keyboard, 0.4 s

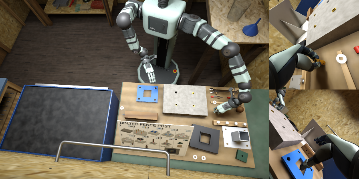R 38 1005 499, 15 79 -59, 20 -61 -76, 81, tips 13 -10 103, 18 89 104, 3 90 105, -11 90 102. L 474 1083 279, -1 100 0, 91 0 41, 9, tips 13 -27 104, 20 -47 105, 5 -49 105, -8 -34 51. Base. Camera 1136, -8 92 39, 100 9 0

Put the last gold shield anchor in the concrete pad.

L> r41 w1 x9
